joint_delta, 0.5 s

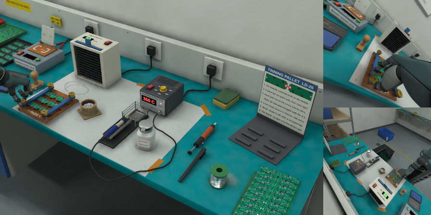R joints -40 29 133 -19 0, 400 301 49, 0 0 -100, 77 63 0, 3, tips 4 33 124, 26 59 125, 6 44 71. Torso joints 574. Base. Camera 832 -947 917, 6 80 -60, 100 -7 0

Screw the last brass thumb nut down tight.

R500500500500500497t514505498i491495498m500500499
